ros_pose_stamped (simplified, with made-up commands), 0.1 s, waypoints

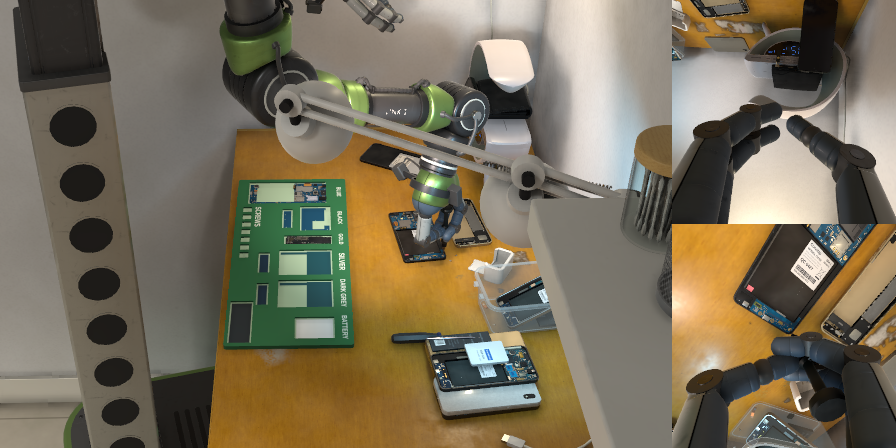R 429 -144 46, 17 9 -98, 81 56 19, 0, tips 0 4 125, 12 -1 128, -12 4 128. L 438 165 302, 71 -29 -64, 35 94 -4, 4, tips 0 11 146, 12 -10 147, -12 -10 147. Base. Camera -116 -1398 1054, 23 78 -58, 96 -28 0
right_pose: {position: {x: 0.4286, y: -0.1442, z: 0.0462}, orientation: {x: 0.462, y: 0.882, z: 0.079, w: 0.053}}
right_gripper: {position: 0.0000}
right_thumb: {thumb_x: 0.0000, thumb_y: 0.0038, thumb_z: 0.1248}
right_index: {index_x: 0.0115, index_y: -0.0010, index_z: 0.1283}
right_middle: {middle_x: -0.0115, middle_y: 0.0037, middle_z: 0.1276}
left_pose: {position: {x: 0.4383, y: 0.1650, z: 0.3024}, orientation: {x: 0.154, y: 0.892, z: -0.092, w: 0.415}}
left_gripper: {position: 0.0042}
left_thumb: {thumb_x: 0.0000, thumb_y: 0.0109, thumb_z: 0.1457}
left_index: {index_x: 0.0115, index_y: -0.0103, index_z: 0.1467}
left_middle: {middle_x: -0.0115, middle_y: -0.0103, middle_z: 0.1465}
base: {forward: 0.0000, left: 0.0000, turn_left: 0.000}

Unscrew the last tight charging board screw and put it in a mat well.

right_pose: {position: {x: 0.4357, y: -0.1505, z: 0.0456}, orientation: {x: 0.150, y: 0.984, z: 0.088, w: 0.025}}
right_thumb: {thumb_x: 0.0000, thumb_y: 0.0182, thumb_z: 0.1119}
right_index: {index_x: 0.0115, index_y: -0.0153, index_z: 0.1186}
right_middle: {middle_x: -0.0115, middle_y: -0.0071, middle_z: 0.1206}
left_pose: {position: {x: 0.4380, y: 0.1647, z: 0.3016}, orientation: {x: 0.154, y: 0.892, z: -0.092, w: 0.415}}
left_gripper: {position: 0.0052}
left_thumb: {thumb_x: 0.0000, thumb_y: 0.0120, thumb_z: 0.1464}
left_index: {index_x: 0.0115, index_y: -0.0108, index_z: 0.1466}
left_middle: {middle_x: -0.0115, middle_y: -0.0104, middle_z: 0.1465}
base: {forward: 0.0002, left: 0.0000, turn_left: 0.000}
